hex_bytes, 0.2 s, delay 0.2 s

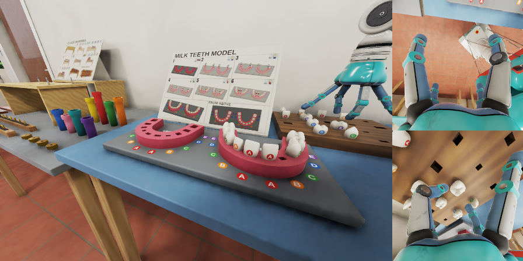R 415 97 359, 0 100 0, -40 0 -92, 49, tips 0 -31 123, 95 0 110, 0 31 123, -92 0 112. L -229 -116 139, 0 100 0, 88 0 48, 126, tips 0 73 123, 73 0 123, 0 -73 123, -73 0 123. Base. Head -29 23. Camera 975, 0 39 92, 100 0 0

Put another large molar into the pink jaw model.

8007F9879800800800BF68008338008008008008007C7800800800800800800800800800800000800800800800800800800800800800800800800800800800800
